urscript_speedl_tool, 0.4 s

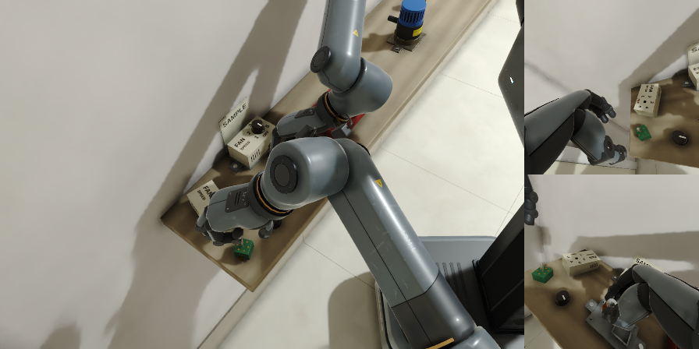R -9 677 500, -14 95 -26, -90 -2 43, 11, tips 17 32 123, 25 60 124, 6 60 125, -14 43 56. L -90 597 320, 0 100 0, 99 0 -12, 53, tips 17 -12 123, 27 -81 125, 6 -82 124, -13 -40 67. Base. Camera 737, -8 81 58, 100 9 0

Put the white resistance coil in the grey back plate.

speedl(in_tool([0.000, 0.002, 0.002, -0.05, -0.27, 0.00]), a=5) # right
rq_move(255) # right
set_thumb([0.000, 0.000, 0.000]) # right
set_index([0.000, 0.000, 0.000]) # right
set_middle([0.000, 0.000, 0.000]) # right
set_ring([0.000, 0.000, 0.000]) # right
speedl(in_tool([0.000, 0.001, 0.041, -0.01, 0.00, 0.68]), a=5) # left
rq_move(113) # left
set_thumb([0.000, 0.000, 0.000]) # left
set_index([0.000, 0.000, 0.000]) # left
set_middle([0.000, 0.000, 0.000]) # left
set_ring([0.000, 0.000, 0.000]) # left
set_base([0.000, 0.000, 0.000])
